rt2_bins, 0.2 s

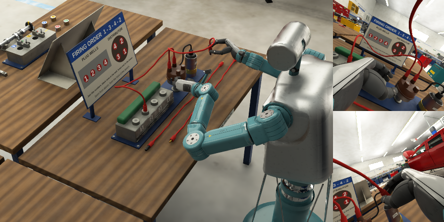R 585 -281 1016, 87 44 -23, 49 -79 37, 11, tips 14 34 124, 23 60 125, 7 60 125. L 605 -36 977, 44 -81 -38, -88 -48 2, 27, tips 15 -26 124, 24 -68 125, 7 -68 125. Base. Camera -290 1657 2339, 39 -67 -63, -87 -50 -1

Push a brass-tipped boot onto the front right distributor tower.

0 128 165 124 137 140 137 254 128 128 128 128 128 128 128 128 128 121 164 125 166 132 118 183 128 128 128 128 128 128 128 128 128 128 128 128
